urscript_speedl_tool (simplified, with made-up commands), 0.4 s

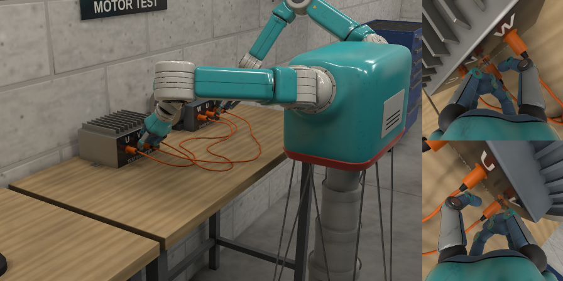R 46 548 1877, -46 86 20, 40 0 92, 41, tips 0 -33 119, -12 0 96, 0 21 119, 17 0 76. L -197 548 1485, -46 84 28, 50 -1 86, 30, tips 0 20 116, -12 0 96, 0 -23 123, 17 0 76. Base. Camera 600, 0 34 94, 100 -1 0

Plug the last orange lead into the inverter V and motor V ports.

right: speedl(in_tool([-0.012, -0.003, -0.005, -0.06, 0.03, 0.09]), a=5)
right: rq_move(168)
right: set_thumb([0.000, 0.000, 0.000])
right: set_index([0.000, 0.000, 0.000])
right: set_middle([0.000, -0.001, 0.007])
right: set_ring([0.000, 0.000, 0.000])
left: speedl(in_tool([-0.012, -0.002, -0.007, -0.01, 0.00, 0.02]), a=5)
left: rq_move(192)
left: set_thumb([0.000, 0.003, 0.002])
left: set_index([0.000, 0.000, 0.000])
left: set_middle([0.000, 0.000, 0.000])
left: set_ring([0.000, 0.000, 0.000])
set_base([0.000, 0.000, 0.000])
